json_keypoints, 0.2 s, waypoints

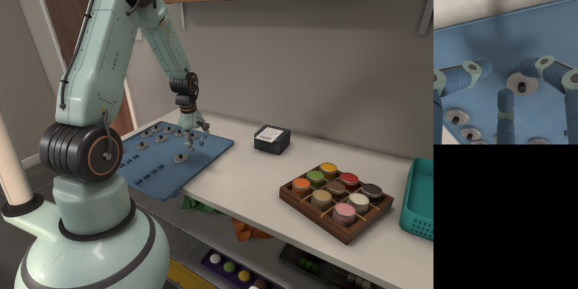R 443 23 102, 11 2 -99, -61 79 -6, 32, tips 0 -24 146, 20 12 147, -20 12 147. Base. Camera -316 -475 605, 77 41 -49, 44 -90 -6
{"arm": {"points": [429.9, 21.0, 220.7, 459.1, 2.3, 103.0, 427.7, 43.3, 100.1], "thumb": [0.0, -24.1, 146.5], "index": [20.5, 12.0, 146.5], "middle": [-20.5, 11.8, 146.5]}, "base": [0.0, 0.0, 0.000]}

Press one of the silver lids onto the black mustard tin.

{"arm": {"points": [434.9, 70.7, 209.9, 466.7, 54.5, 92.4, 432.6, 93.9, 89.3], "thumb": [0.0, -24.3, 146.5], "index": [20.8, 12.3, 146.6], "middle": [-20.7, 12.1, 146.7]}}
